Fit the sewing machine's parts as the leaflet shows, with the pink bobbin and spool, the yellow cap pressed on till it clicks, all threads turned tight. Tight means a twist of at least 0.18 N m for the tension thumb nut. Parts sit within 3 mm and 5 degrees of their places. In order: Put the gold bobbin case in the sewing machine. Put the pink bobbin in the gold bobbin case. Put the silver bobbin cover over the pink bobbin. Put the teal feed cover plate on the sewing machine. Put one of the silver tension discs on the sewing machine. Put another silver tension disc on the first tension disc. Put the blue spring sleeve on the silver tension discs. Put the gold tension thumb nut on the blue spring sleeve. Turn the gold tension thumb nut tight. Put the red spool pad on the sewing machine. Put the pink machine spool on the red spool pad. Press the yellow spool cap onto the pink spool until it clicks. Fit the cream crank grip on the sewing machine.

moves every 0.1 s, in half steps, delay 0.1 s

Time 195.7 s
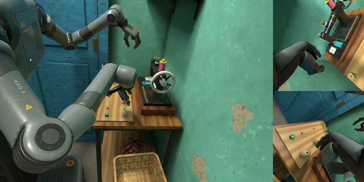C530 R497611414531594515458499591034t517522623i526572625m506573624r487540566e459566306 L499562513509594533403500525032t517478623i526430624m506429624r487460567e398565506

R496530497
R500510500
hold
hold
hold
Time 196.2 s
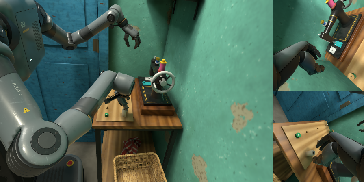C530 R496615414531594515457499590034t517522623i526572625m506573624r487540566e458567306 L499562513509594533403500525032t517478623i526430624m506429624r487460567e398565506

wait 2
R499510498t500501500i500499500
R496522497t500505500i500497500m500498500r500500499
R496526497t500502500i500498500r500500501
R499524498t500502500i500498500m500499500r500501500
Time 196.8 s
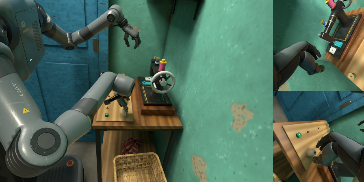C530 R496618414531594515457499590031t517524623i526571625m506572624r487540566e457568306 L499562513509594533403500525032t517478623i526430624m506429624r487460567e398565506

R500522500t500507499i500496499m500497499r500500498
R500520500t500499500i500499500m500499500r500501500
R500512500i500501500r500500501
hold
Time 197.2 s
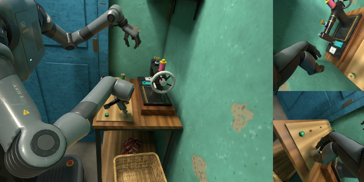C530 R496623414530594515457499590026t517527623i525568624m506570624r487541566e456569306 L499562513509594533403500525032t517478623i526430624m506429624r487460567e398565506

hold
Rt500502500i500497500m500498500
Rt500504500i500495500m500496500
hold
Rt500503500i500495500m500496500
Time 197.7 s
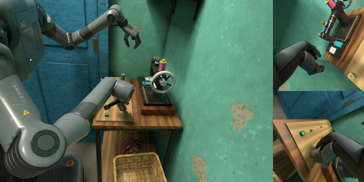C530 R496623414531594515457499590024t517526623i525567625m506567624r487541567e456569306 L499562513509594533403500525032t517478623i526430624m506429624r487460567e398565506

Rt500503500i500495500m500496500
Ri500495500m500496500
Rt500498500i500499500m500496500
Rm500496500
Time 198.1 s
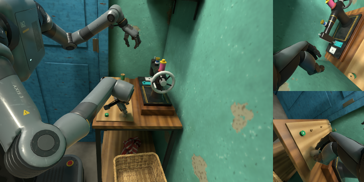C530 R496623414531594515457499590018t517528623i525563625m506563624r487541567e456569306 L499562513509594533403500525032t517478623i526430624m506429624r487460567e398565506

Rm500496500
Rm500498500
Rt500505499i500497499r500500499
Rt501508499i500496499m500498499r500500497
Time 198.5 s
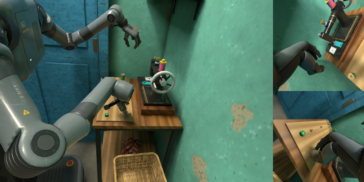C530 R496623414531594515457499590018t517526623i525563625m506560625r487541567e456569306 L499562513509594533403500525032t517478623i526430624m506429624r487460567e398565506

Rt500506499m500499499
Rt500506499i500496499m500498499r500500497
Rt500507499i500495499r500500497
Rt501507498m500497498r500500497
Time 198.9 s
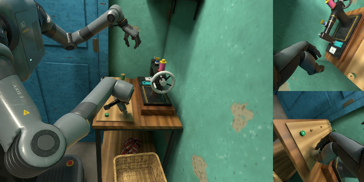C530 R496623414531594515457499590016t517528623i525562625m506560624r487541564e456569306 L499562513509594533403500525032t517478623i526430624m506429624r487460567e398565506

Rt501508498i500494498m500495498r500500497
R500498500r500500497
R500492500
R500482500t501509498r500501497
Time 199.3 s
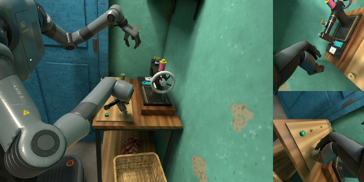C530 R496623414531594515457499590015t517529623i525561624m506559624r487541560e456569306 L499562513509594533403500525032t517478623i526430624m506429624r487460567e398565506

R502472499
R502464499
R505456497502502504500i500495499m500497499r500501499
R511456495503506507500
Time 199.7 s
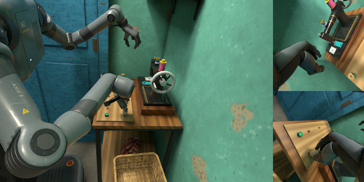C530 R496616413530594515457499590015t517529623i525561624m506559624r487542557e458567305 L499562513509594533403500525032t517478623i526430624m506429624r487460567e398565506

R516464492510514515500
R519474489515520522500
R521480488518522525500
R523482487518522525500
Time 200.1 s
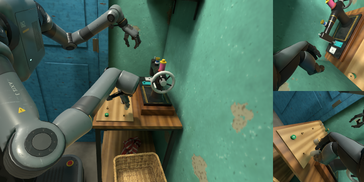C530 R499609412521596520469487594015t517529623i525561625m506559624r486542557e457566303 L499562513509594533403500525032t517478623i526430624m506429624r487460567e398565506

R525482488518524525500
R524484486516524525500
R524484486518522525500
R526484485518522525500
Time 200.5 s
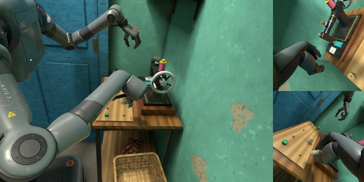C530 R504605410507595530489471595015t517529623i525561625m506559624r486542557e454567301 L499562513509594533403500525032t517478623i526430624m506429624r487460567e398565506

R525484488518524525500
R524484486516524525500
R524486486516522525500
R524484486518522525500
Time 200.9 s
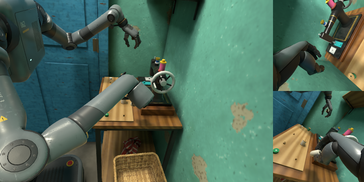C530 R509602407496591542512459590015t517529623i525561625m506559624r486542557e451568300 L499562513509594533403500525032t517478623i526430624m506429624r487460567e398565506

R524484486518524525500
R523484487517524523500
R523486487518522525500
R523486487518522525500
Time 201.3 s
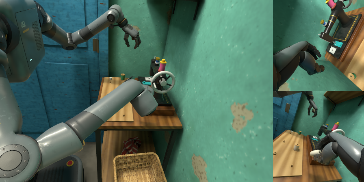C530 R514598405488583555535452580015t517529623i525561625m506559624r486542557e448570299 L499562513509594533403500525032t517478623i526430624m506429624r487460567e398565506

R524486486516524525500
R523486487516524525500
R523484487518522525500
R522486485517522523500
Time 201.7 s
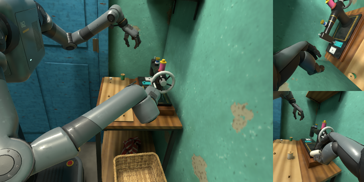C530 R519595402484572567558452566015t517529623i525561625m506559624r486542557e445572299 L499562513509594533403500525032t517478623i526430624m506429624r487460567e398565506

R523484487517524523500
R521486488518524525500
R521484488518522525500
R523484487516522525500
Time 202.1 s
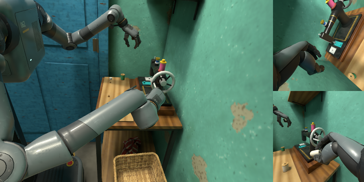C530 R524591400484560579576457548015t517529623i525561625m506559624r486542557e442573298 L499562513509594533403500525032t517478623i526430624m506429624r487460567e398565506

R521486488516524525500
R521486488518524525500e494492487
R520486486518522525500
R520486486517522523500
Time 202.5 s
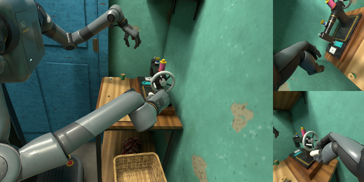C530 R529588398489547588590468529015t517529623i525561625m506559624r486542557e441571295 L499562513509594533403500525032t517478623i526430624m506429624r487460567e398565506

R518488491516522524500
R514488498515520522500
R509492509511514515500
R503494521506508508500t502509498i499493498
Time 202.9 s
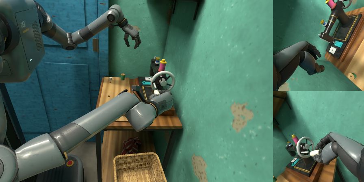C530 R533585397495535593597481512015t517529623i525561625m506559624r486542557e439574297 L499562513509594533403500525032t517478623i526430624m506429624r487460567e398565506

R501496517
hold
hold
R500500500
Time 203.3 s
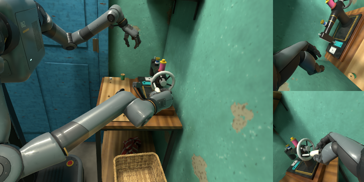C530 R533584399497534594598483510015t517529623i525561625m506559624r486542557e438577299 L499562513509594533403500525032t517478623i526430624m506429624r487460567e398565506

hold
hold
R500500500
hold
hold
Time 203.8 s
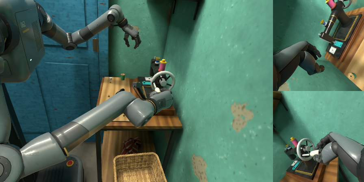C530 R533584399497534594598483510015t517529623i525561625m506559624r486542557e438577300 L499562513509594533403500525032t517478623i526430624m506429624r487460567e398565506

R498502505506496499500
R496504511512494501500
R497504508
R499504507504498500500
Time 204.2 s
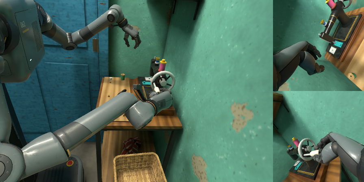C530 R533585401494529596598483511015t517529623i525561625m506559624r486542557e441574298 L499562513509594533403500525032t517478623i526430624m506429624r487460567e398565506

R498500510
R498498510
Rt500509498i500494498
R501500502
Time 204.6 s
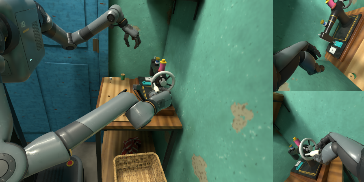C530 R533585403494528596598482512015t517529623i525561625m506559624r486542557e441575299 L499562513509594533403500525032t517478623i526430624m506429624r487460567e398565506

hold
R500500500
R499500503
R498500514
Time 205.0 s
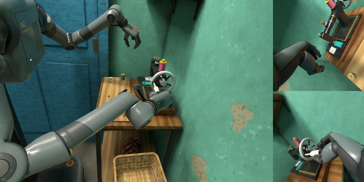C530 R533585403494528596598482512015t516529623i525561625m506559624r486542557e441575299 L499562513509594533403500525032t517478623i526430624m506429624r487460567e398565506

R497500526
R496500533
R497502535
R497502535501500502500
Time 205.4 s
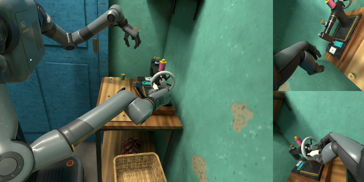C530 R532585409494528596598482512015t516529623i525561625m506559624r486542557e441579305 L499562513509594533403500525032t517478623i526430624m506429624r487460567e398565506

R497500530t501507499i500496499m500498500
R498500519t500502500i500499500m500499500
Rt500499500i500501500m500501500
Rt500498500
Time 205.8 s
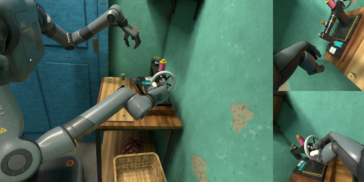C530 R532585414493528596598483512016t516528624i525562625m506560625r486542557e441582310 L499562513509594533403500525032t517478623i526430624m506429624r487460567e398565506

Rt500498500i500502500m500502500
Rt500498500i500502500m500503500
Rt500495500i501507500m500508500r500499501
Rt500496500m500508500r500499505
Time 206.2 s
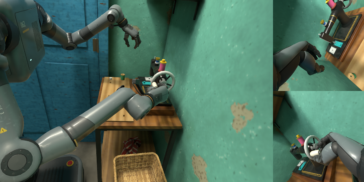C530 R532585414493528596598483512023t516525624i525565625m506564625r487542557e441582310 L499562513509594533403500525032t517478623i526430624m506429624r487460567e398565506

Rt500498500r500498506
Rr500498506
Rt501501500r500499505
Rr500500504
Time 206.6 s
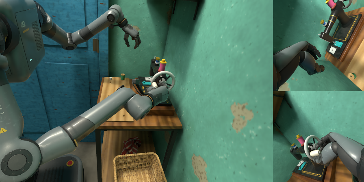C530 R532585414493528596598483512030t516523624i526570625m506570625r487540564e441582309 L499562513509594533403500525032t517478623i526430624m506429624r487460567e398565506

hold
hold
R501500479
R503500454t500498500i500503500m500503500
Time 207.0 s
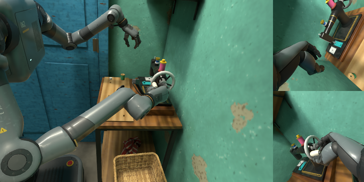C530 R532585412493528596598483512029t517524624i526570625m506570625r487540566e441581308 L499562513509594533403500525032t517478623i526430624m506429624r487460567e398565506

R495496438t500492500i501508500m500508500
R483492431t500487500i501512500m500512500
R458484440
R441476455t500494500
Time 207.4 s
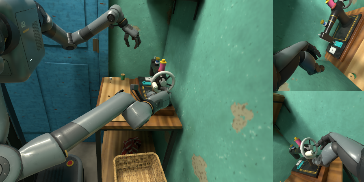C530 R528583398494527596598483511051t517513624i527581625m506581625r487540567e437573294 L500562513509594533403500525032t517478623i526430624m506429624r487460567e398565506

R442480470m500502500
R456486481
R478494491
R495498498
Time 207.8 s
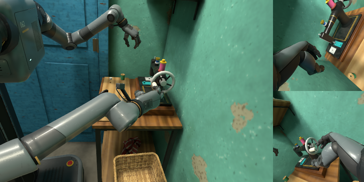C530 R518580393494528596598483511055t517511624i527582625m506582625r487540567e428571289 L499562513509594533403501525032t517478623i526430624m506429624r487460567e398565506

hold
hold
hold
hold
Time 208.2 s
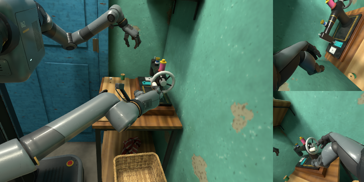C530 R519580394493527596598483511055t517511624i527582625m506582625r487540567e428571289 L499562513509594533403500525032t517478623i526430624m506429624r487460567e398565506

hold
hold
hold
hold
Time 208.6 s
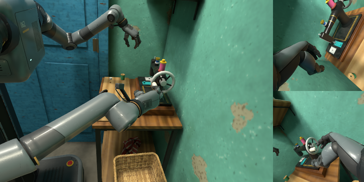C530 R519580394493527596598483512055t517511624i527582625m506582625r487540567e428571289 L499562513509594533403500525032t517478623i526430624m506429624r487460567e398565506

hold
hold
hold
hold
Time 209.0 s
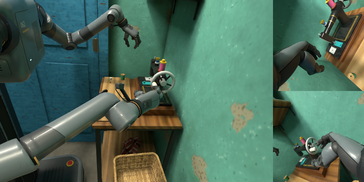C530 R519580394493527596598483512055t517511624i527582625m506582625r487540567e428571289 L499562513509594533403500525032t517478623i526430624m506429624r487460567e398565506

done
